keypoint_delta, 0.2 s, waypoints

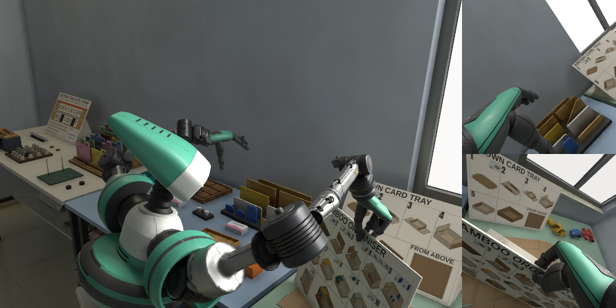R 356 570 968, -22 97 -6, 94 23 25, 0, tips 14 39 124, 23 51 126, 5 52 124, -10 43 56, -22 41 51. L 18 508 1408, 42 87 25, -75 49 -45, 96, tips 15 12 123, 21 -106 124, 4 -106 125, -13 -107 122, -28 -104 102. Base. Camera 1605, 0 33 94, 100 -1 0

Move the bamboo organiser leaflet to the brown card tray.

R523507508497499498497499498t503519493i498489495m500490494r500500500l500500500 L500500500 B500500500
